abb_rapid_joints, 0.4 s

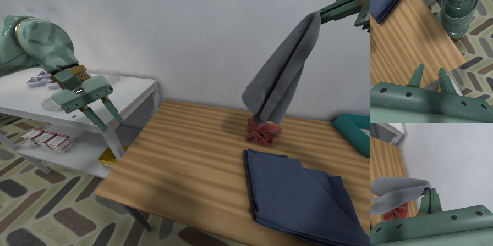R joints 105 59 -37 112 -145 105 -74, 565 -310 1270, 91 17 -38, 41 -20 89, 3. L joints 121 55 -89 104 -96 110 -138, 480 213 1033, -8 -33 -94, -43 86 -27, 37. Torso joints 220. Base. Head 0 40. Camera 205 0 1262, 77 0 -64, 0 -100 0
T_ROB_R: MoveAbsJ [105.0,58.9,-36.7,111.9,-144.6,104.9,-74.0], vmax, fine, tool0;
T_ROB_R: g_MoveTo 2.8;
T_ROB_L: MoveAbsJ [121.3,55.0,-88.9,104.1,-95.8,109.9,-138.2], vmax, fine, tool0;
T_ROB_L: g_MoveTo 36.9;
Set_torso [219.6];
Set_base [0.0,0.0,0.0];
Set_head [-0.1,40.0];

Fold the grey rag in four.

T_ROB_R: MoveAbsJ [120.2,51.2,-53.6,108.0,-161.5,122.0,-67.7], vmax, fine, tool0;
T_ROB_R: g_MoveTo 3.0;
Set_head [-0.3,40.0];
